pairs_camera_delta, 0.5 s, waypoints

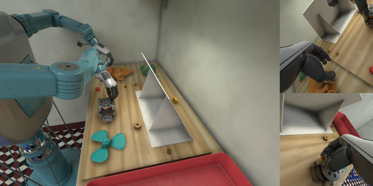R -146 16 709, -1 80 60, 69 44 -58, 6, tips 10 36 123, 24 58 125, 6 54 124. L -226 -189 890, -1 80 60, -98 -12 16, 32, tips 15 -23 124, 24 -71 125, 6 -70 125. Base. Camera 547, 1 -80 -60

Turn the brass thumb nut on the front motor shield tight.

R: position x=+1 y=-1 z=+0 rotation rx=-0.6 ry=+8.4 rz=+6.0 grip=-6 thumb thumb_x=+3 thumb_y=+3 thumb_z=-1 index index_x=+0 index_y=-1 index_z=+0 middle middle_x=+0 middle_y=+0 middle_z=+0 | L: position x=+0 y=+0 z=+1 rotation rx=-0.1 ry=+0.0 rz=+0.0 grip=+1 thumb thumb_x=+0 thumb_y=+1 thumb_z=+1 index index_x=+0 index_y=+0 index_z=+0 middle middle_x=+0 middle_y=-1 middle_z=+0 | base forward=+0 left=+0 turn_left=+0.0
